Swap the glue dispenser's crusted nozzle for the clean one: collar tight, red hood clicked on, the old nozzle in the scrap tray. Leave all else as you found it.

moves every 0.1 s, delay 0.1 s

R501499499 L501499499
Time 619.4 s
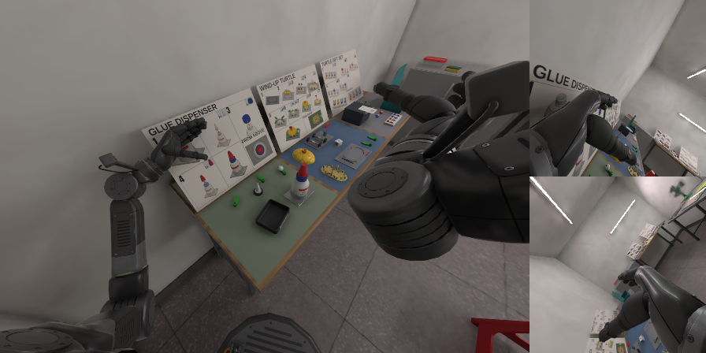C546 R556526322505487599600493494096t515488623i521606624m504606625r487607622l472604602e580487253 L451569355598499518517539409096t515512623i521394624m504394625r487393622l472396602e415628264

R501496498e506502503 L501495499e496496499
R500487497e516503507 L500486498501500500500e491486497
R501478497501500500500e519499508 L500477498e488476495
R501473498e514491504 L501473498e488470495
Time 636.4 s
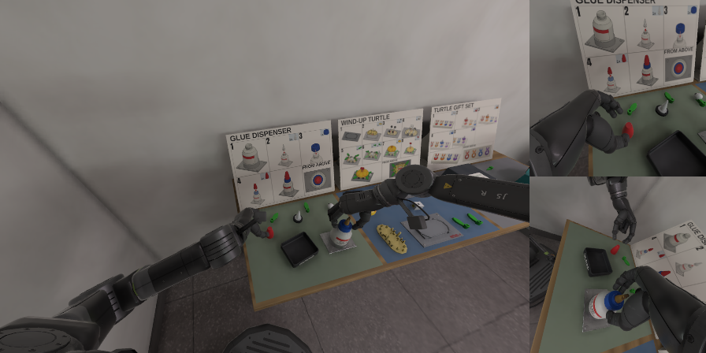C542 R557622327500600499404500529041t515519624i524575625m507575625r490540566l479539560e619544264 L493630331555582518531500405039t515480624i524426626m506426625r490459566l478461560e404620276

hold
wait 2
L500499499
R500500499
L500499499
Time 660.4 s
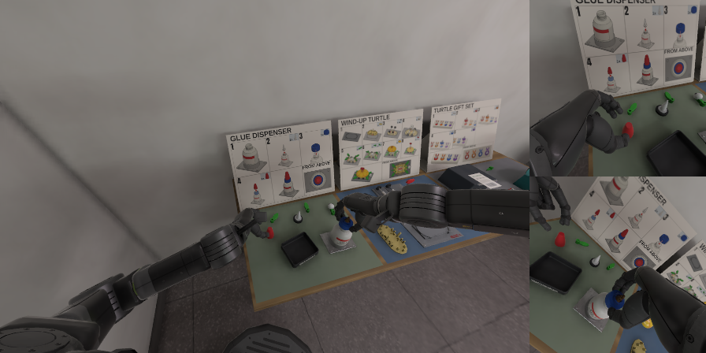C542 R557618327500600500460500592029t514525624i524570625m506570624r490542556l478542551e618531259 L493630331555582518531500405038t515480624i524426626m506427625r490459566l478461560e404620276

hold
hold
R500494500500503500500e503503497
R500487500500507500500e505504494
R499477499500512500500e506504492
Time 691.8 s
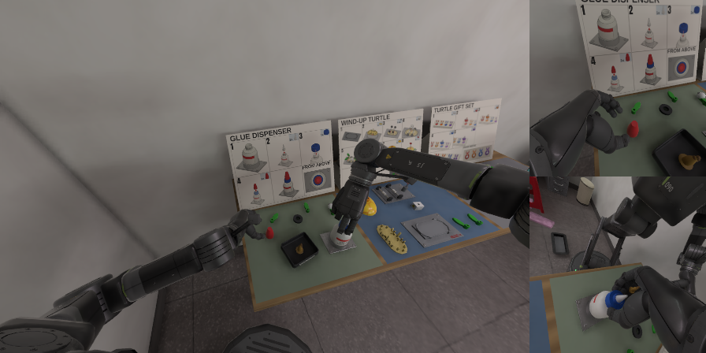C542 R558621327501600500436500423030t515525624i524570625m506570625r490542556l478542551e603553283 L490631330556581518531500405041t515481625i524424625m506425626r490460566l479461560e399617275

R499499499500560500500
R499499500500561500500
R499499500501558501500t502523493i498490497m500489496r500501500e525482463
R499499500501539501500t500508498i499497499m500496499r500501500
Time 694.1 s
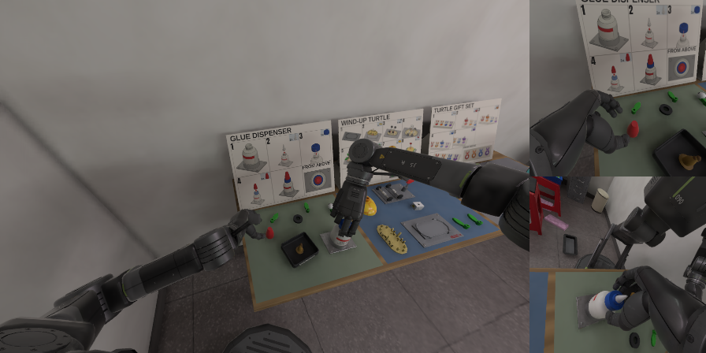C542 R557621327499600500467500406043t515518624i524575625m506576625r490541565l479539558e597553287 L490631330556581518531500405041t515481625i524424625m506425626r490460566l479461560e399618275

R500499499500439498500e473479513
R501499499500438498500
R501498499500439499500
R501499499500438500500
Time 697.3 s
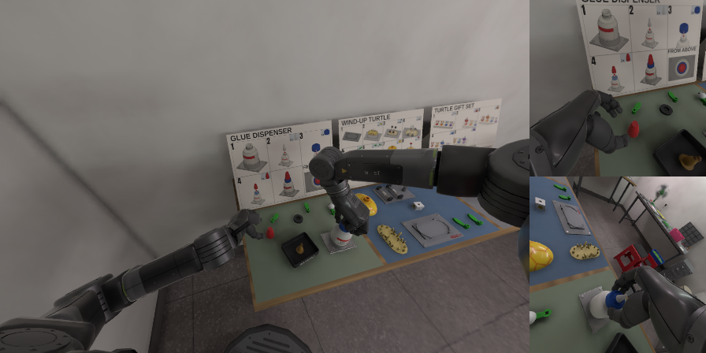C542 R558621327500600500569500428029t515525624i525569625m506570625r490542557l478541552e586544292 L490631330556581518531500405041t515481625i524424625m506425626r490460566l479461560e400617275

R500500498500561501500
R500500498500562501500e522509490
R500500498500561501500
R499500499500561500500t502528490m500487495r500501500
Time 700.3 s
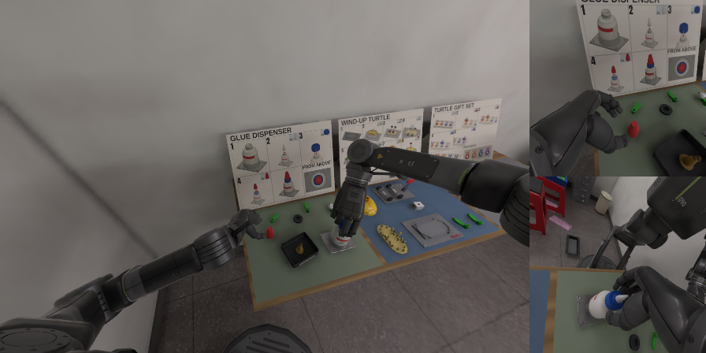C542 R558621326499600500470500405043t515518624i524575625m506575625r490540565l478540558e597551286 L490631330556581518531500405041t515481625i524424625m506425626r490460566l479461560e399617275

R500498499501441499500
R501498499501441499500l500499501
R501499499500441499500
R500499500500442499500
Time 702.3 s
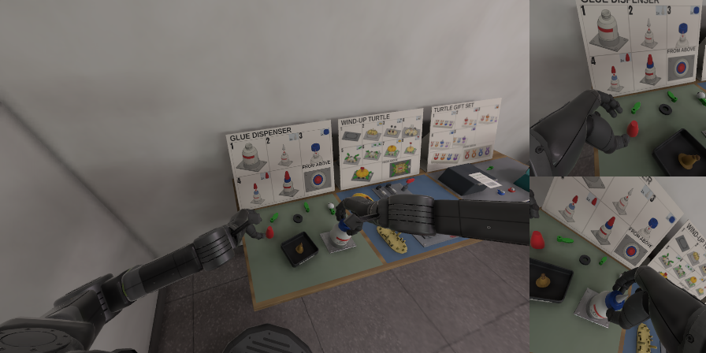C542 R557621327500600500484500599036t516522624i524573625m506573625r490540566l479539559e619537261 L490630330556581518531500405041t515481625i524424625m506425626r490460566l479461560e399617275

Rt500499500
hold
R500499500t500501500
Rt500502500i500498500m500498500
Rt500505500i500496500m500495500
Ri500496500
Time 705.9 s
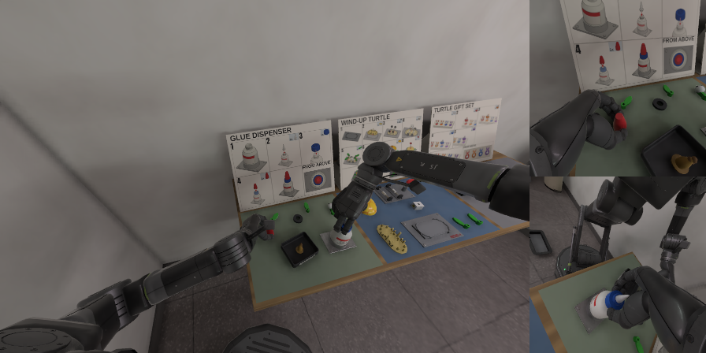C542 R558622327501600499420500440030t515524624i524569625m506569625r490542556l478542551e606550280 L498639332556581518531500405020t516470624i524436624m506435625r490460561l479461555e407623274

R499499500500548500500 L499467500t500483495l500500498e506494517
R499499500500538501500 L499468500r500499498l500499498e507494516
R499499500501532501500 L499475500t500484495i499507498r500499498e507496513
R499499501501529500500 L500483499e506497509
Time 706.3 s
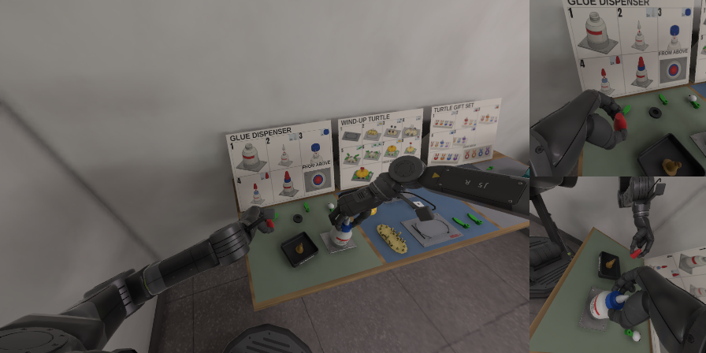C542 R557622326500600499400500502030t512524624i524568625m506569625r490542556l478542551e617547268 L498628332556581518531500405020t515471624i523436625m506434626r490459558l479460552e409621280

R499499501501520500500 L499492499i499506498m500511496r499499499l500499499
Rt510525493m500486495r500501500 L499496500
Rt513524493i498490497 L499499501
Ri497491497 Lr500499499l500499500
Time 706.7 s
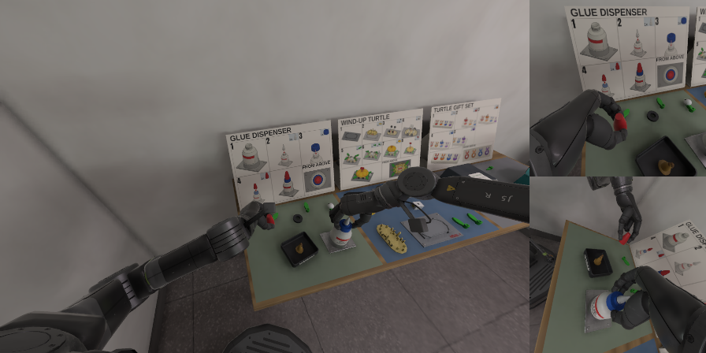C542 R557622326499600500404499529029t507524624i524567625m507570626r490543556l478542551e620543263 L498623332556581518531500405020t515471624i523436625m507434626r490458556l478459551e410620283

Rt514523494m498487496
R500499502t515523494
Rt511517496i498493498m499490497
Rt503506499i500498499m500497499
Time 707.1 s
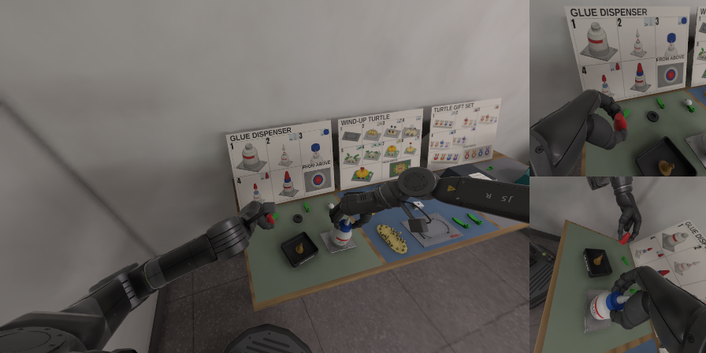C542 R557622326499600500404499529030t509524624i524567625m507570626r490543556l478542551e620543263 L498623332556581518531500405020t515471624i523436624m507434626r490457556l478458551e410620282

Rt498500500i501500500m501500500
Rt498499500i500501500m500501500
Rt499499500i499502500m500502500
Rt500499500i499502500m500503500
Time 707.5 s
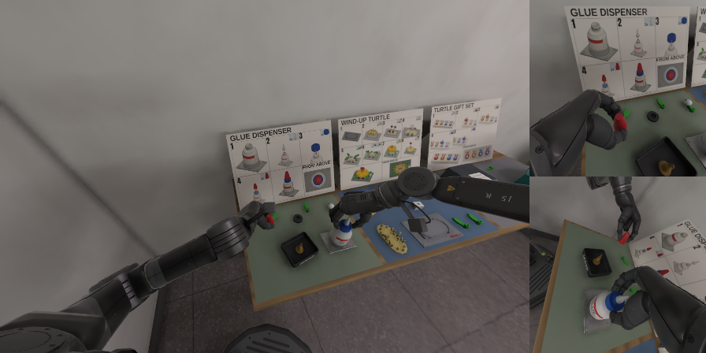C542 R557621326499600500404499529034t509521624i525569625m508571626r490543556l478542551e620543263 L498623332556581518531500405020t515471624i523436624m507434626r490457556l478458551e410620282

Rt500497500i500504500m500504500
Rm500502500
Rt501498500i500502500r500499501l500499501
Rt504500500r500500503
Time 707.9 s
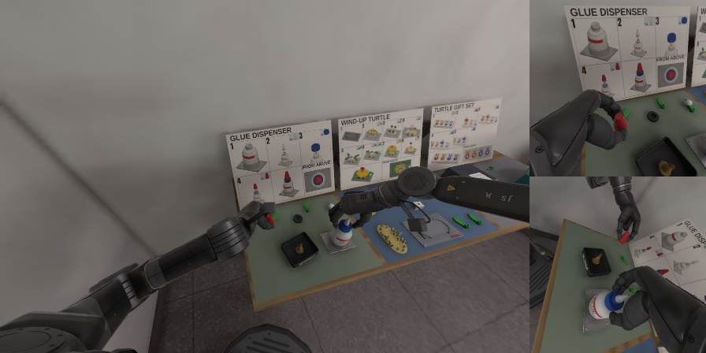C542 R557622327500600500404500529040t508519624i525573625m508575626r490543556l478542551e620543263 L498623332556581518531500405020t515471624i523436624m507434626r490457556l478458551e410620282

R499498499t505498500i499503500m499501499r500498506l501498505
R500494499t504493500i499508500m499507499r500499503l501499503
R500487499t503491500i500511500m499510500r500497504l501499506 L500499499
R500475499i500508500r500498504 L504497499500501500500
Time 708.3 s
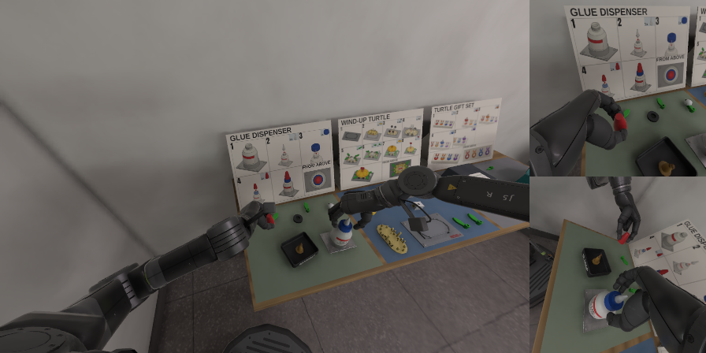C542 R557620327500600500404500529049t513515624i524578625m507579625r490541561l478540555e620543262 L498623332556581518531500405020t515471624i523436624m507434626r490457556l478458551e410620282

R500465499t501499500i500501500m500501500l500499504 L511493499500502500500
R507463495503500498500t501496500i500504500m500503500 L521488498500504500500
R517468490506500496500t500491500i500509500m500509500r500501501 L531483496500506500500
R530478483510500494500t500489500i500511500m500511500r500501501 L540479496500508500500
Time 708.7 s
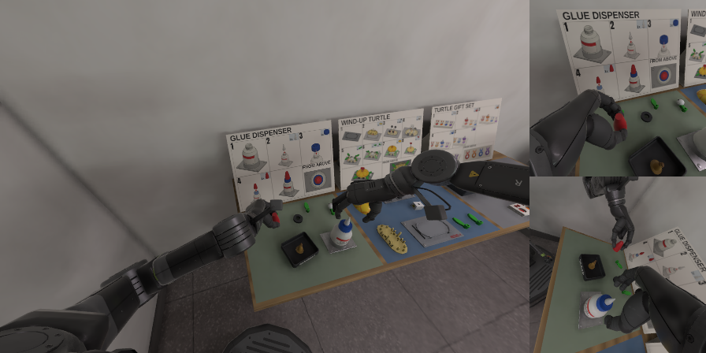C542 R559608326501600503404500529061t515509624i524585625m507585625r490539565l478539559e621538259 L504620332556581516527500404020t515471624i523436624m507434626r490457556l478458551e415621284

R540487478514500492500t500492500r500501501l501500500 L546476496500509500500e545494526
R545492474516500491500e523514440 L549474495500510500500e546490526
R545493474517500490500e521525437 L549474495500510500500e547488523
R545493474517500490500e516531436 L548476495500510500500e541482525
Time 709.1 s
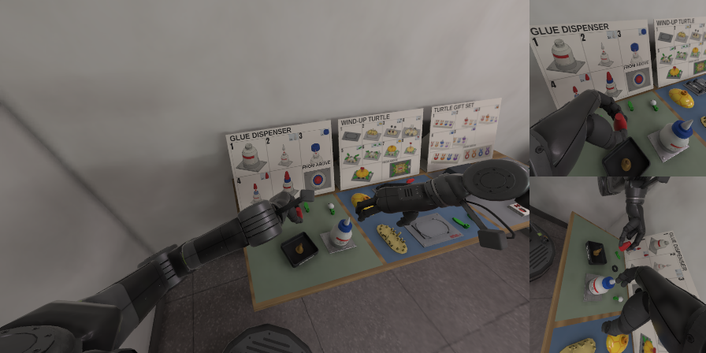C542 R575603318511597521405505530080t515499624i524594625m507594625r490540566l479539559e628538240 L522612330558581508515500401020t515471624i523436624m507434626r490457556l478458551e431619294

R544493475516500490500 L547478496500509500500e533471532
R541493477515500491500 L545483496501509500500t500482494i500506498m499512495e527468530
R536493480513500492500 L543489497500508499500t500480494i500507498m499513495e528477518
R527496484510500494500 L541496496500508499500t500478492i499509497m499514494e529488507
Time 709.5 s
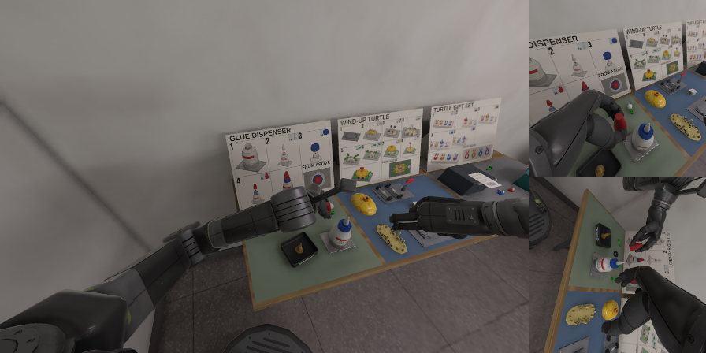C542 R593600310523588542406510532080t515499624i524594625m507594625r490540566l479539559e632550216 L541604328558582502503500400020t515471624i524436624m507434626r490457556l478458551e445609305

R517497490506500496500 L538499496500507499500t501476492m499515494e528493501
R507499495 L529501498500505500500t501477492
L519500499500504499500
R499499500 L508500499t501480493i499507498m499513494
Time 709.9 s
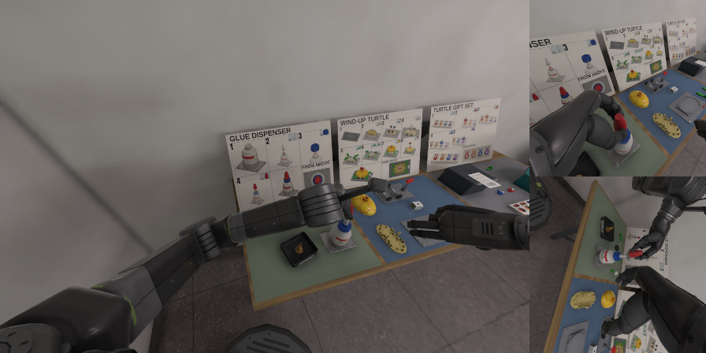C542 R599600306527583549406511532080t515499624i524594625m507594625r490540566l479539559e631556205 L555604327558582496494500400020t515470624i524437624m506434626r490457556l478458551e455605307

Lt500484495i499505499m499511495
hold
R499499500 L499499500
Lt501483495
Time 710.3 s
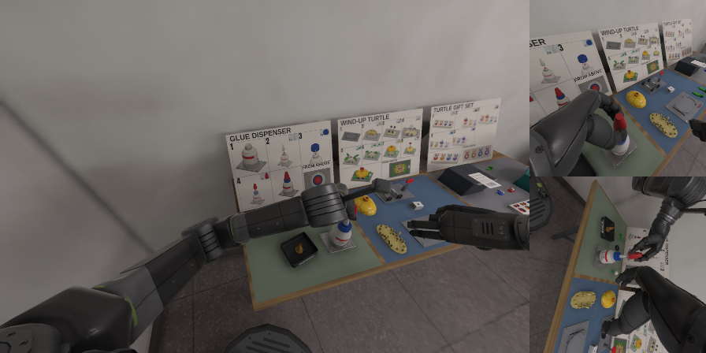C542 R599600306527583548406512532080t515499624i524594625m507594625r490540566l479539559e631556205 L556604327558581496493500400020t515471624i523436625m506434626r490457556l478458551e457605307

hold
hold
R498499500
hold
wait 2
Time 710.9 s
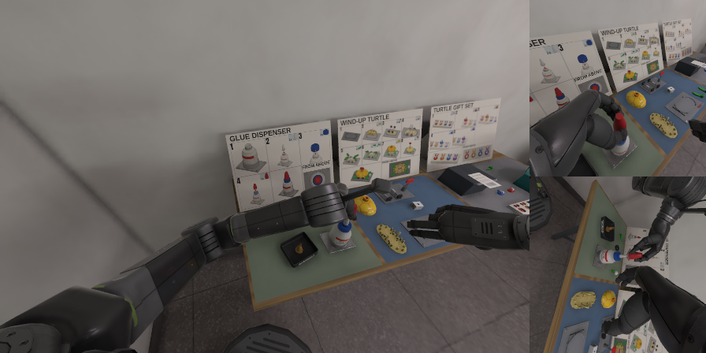C542 R599600307527583548406512532080t515499624i524594625m507594625r490540566l479539559e631556205 L556604327558581496493500400020t515471624i523436625m506435625r490457556l478458551e457605307

L499505499
L499511499
L499518500
L499521500
L499520500
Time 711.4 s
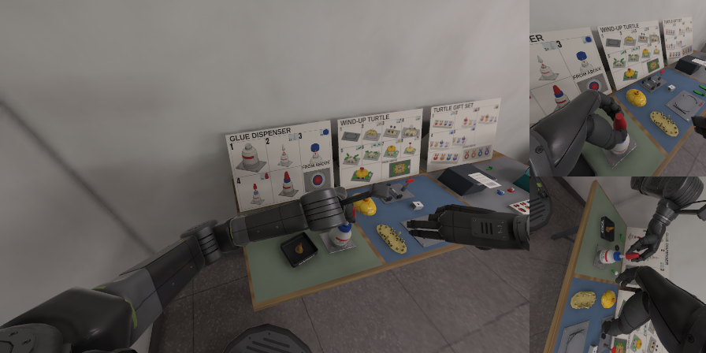C542 R599600307527583548406512532080t515499624i524594625m507594625r490540566l479539559e631556205 L556608327558581496493500400020t515471624i523436625m506435625r490457556l478458551e456607305

R499499500501500500500 L499516500
L499512500
R499499500 L499510499t499484495i499506498m500511496e497502499
L499508500
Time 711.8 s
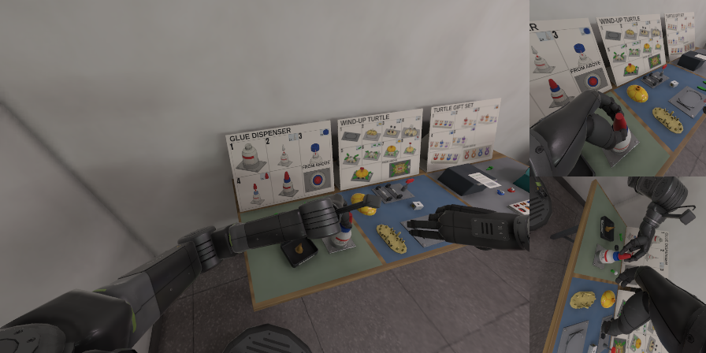C542 R599600307527583549406511532080t515499624i524594625m507594625r490540566l479539559e631556204 L556615327558581496493500400020t515471624i523436625m506435625r490457556l478458551e454610303

L498509500t500481494i499507498m500512496
L498509500t500478493i499509498m500513496
Lt500476492i499510497m499514495
L499508500
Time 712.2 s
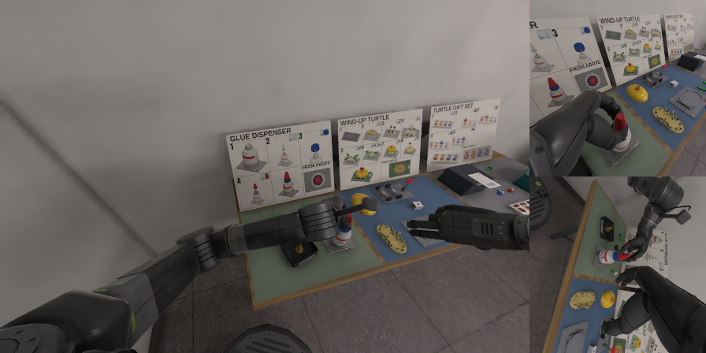C542 R599600307527583549406511532080t515499624i524594625m507594625r490540566l479539559e632557205 L556616327559580496493501400020t516471624i524436625m507435625r490457556l478458551e453611303

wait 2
L499505500
L499502500
L499498500
L499496500
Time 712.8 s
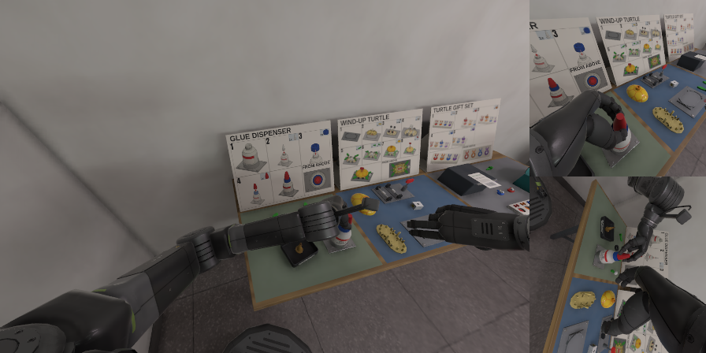C542 R599600307527583549406511532080t515499624i524594625m507594625r490540566l479539559e631556205 L556616327559581496493501400020t515471624i524437624m506435625r490457556l478458551e453610303

L499496500
Lt500479493i499507498m500512496
Lt500482494i499505498m500510496
L498497500500500500500t501480494i499506498m500511496
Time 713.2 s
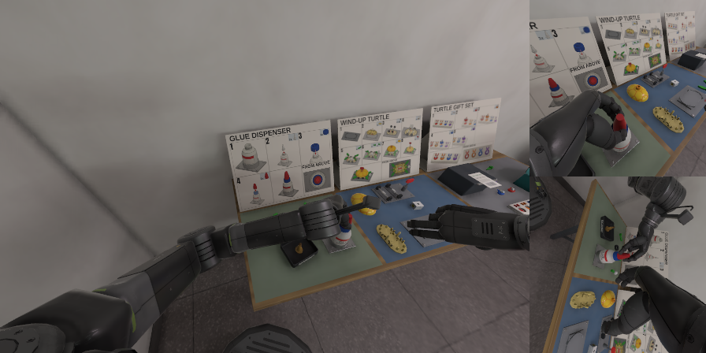C542 R599600307527583549406511532080t515499624i524594625m507594625r490540566l479539559e631556204 L556616327558581496493500400020t514471624i524437624m505435626r490457556l478458551e454610303

Lt501478493i499507498m500513495
Lt501477492i499508498
L498498500t500488497i499504499m500507498
L498499500t500500499i500499500m499500500
L499500500t500501500m500499500
Lt500501500i500498500m500498500
Lt500501500i500498500m500498500
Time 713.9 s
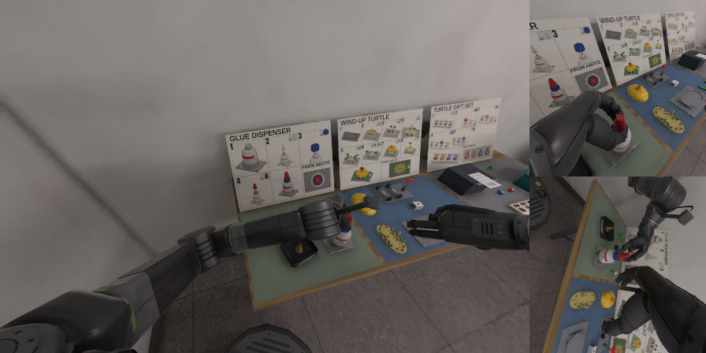C542 R599600307527583549406511532080t515499624i524594625m507594625r490540566l479539559e631556205 L556616327558581496493500400024t514474624i524436625m505433626r490457556l478458551e454610303

Lt500501500i500497500m500497500
Lt500506499i500495500m500495499r500502502l500501501
Lt501505500r500502506l501502505
Lt501503500i500496501m501498500r500500505l500501503
Lr500500503l501501505
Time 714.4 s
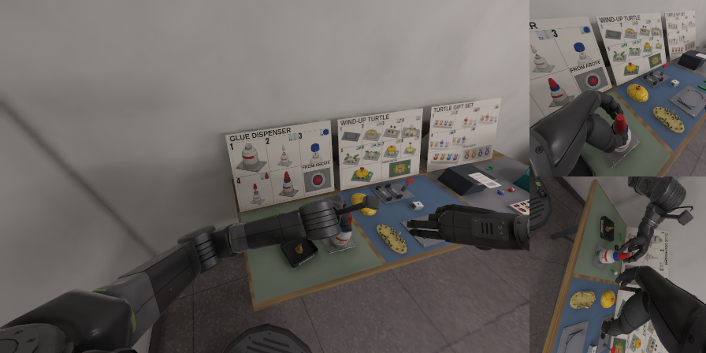C542 R599600307527583549406511532080t515499624i524594625m507594625r490540566l479539559e631556204 L556616327558581496493500400033t514478624i524431625m505428625r490459558l478459553e454610303

L496498500t500505500i500493500m501495500r500500502l501501504
L492496500t500511500i500489500m500489500r500500502
L485493500t500515500i500484500m500484500r500500502l500500502
L478489501t500517500i500483500m500483500r500500502
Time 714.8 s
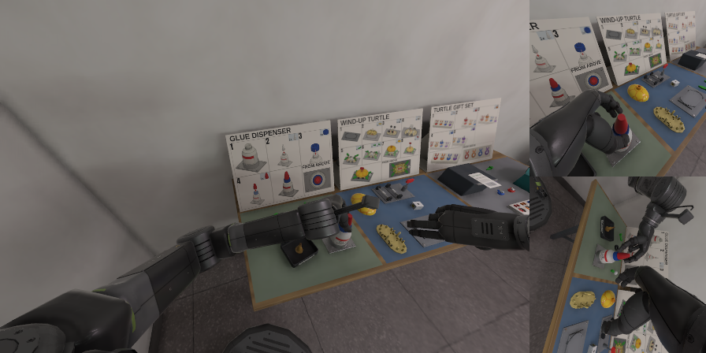C542 R599600307527583549406511532080t515499624i524594625m507594625r490540566l479539559e631556204 L555615327558581496493500400045t515483624i524423625m506423625r490459563l479461558e453610303

L472486502r500500502l500500501
L469484503e476495506
L464483502i500498500r500501501e472494507
L459481503r500501501e468493506
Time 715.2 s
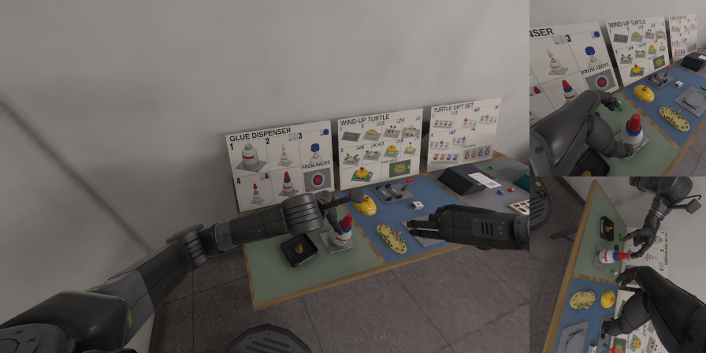C542 R599600307527583549406511532080t515499624i524594625m507594625r490540566l479539559e631556204 L546611328558581496493500400078t515500624i524407625m506406625r490459565l478461559e445610305

L457481503
R499498500 L459481503
L467485502
L478490501
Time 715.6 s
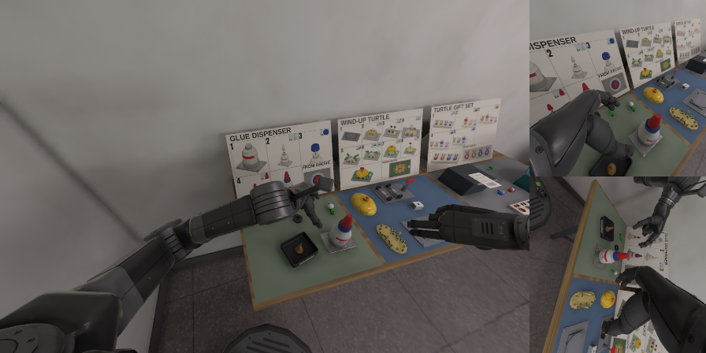C542 R599600307527583549406511532080t515499624i524594625m507594625r490540566l479539559e632556204 L530603329558581496493500400079t515500624i524406625m506406625r490460566l478461559e433607306

L488494501
hold
hold
hold
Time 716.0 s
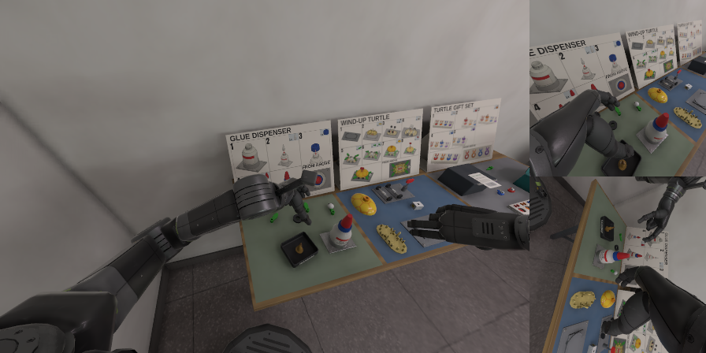C542 R599599307527583549406511532080t515499624i524594625m507594625r490540566l479539559e632556204 L524601329558581496493500400079t515500624i524406625m506406625r490460566l478461559e428606306

hold
hold
hold
hold
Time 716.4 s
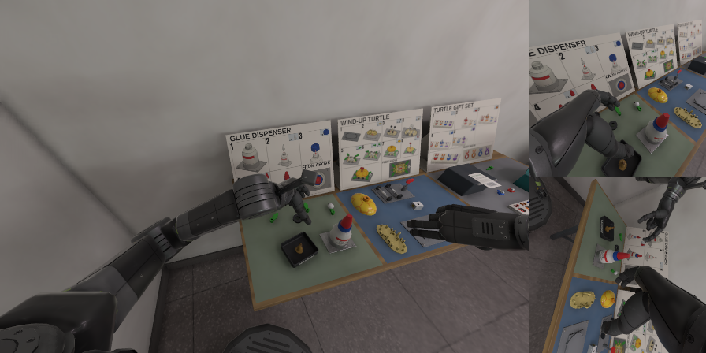C542 R599599307527583549406511532080t515499624i524594625m507594625r490540566l479539559e632556204 L524601329558581496493500400079t515500624i524406625m506406625r490460566l478461559e428606306

hold
hold
hold
hold
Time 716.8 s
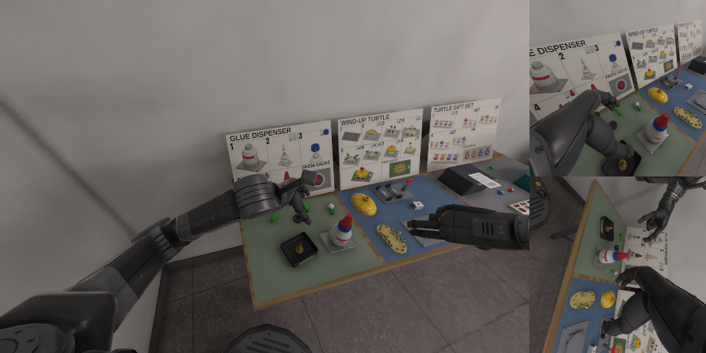C542 R599599307527583549406511532080t515499624i524594625m507594625r490540566l479539559e632556204 L524601329558581496493500400079t515500624i524406625m506406625r490460566l478461559e428606306

done
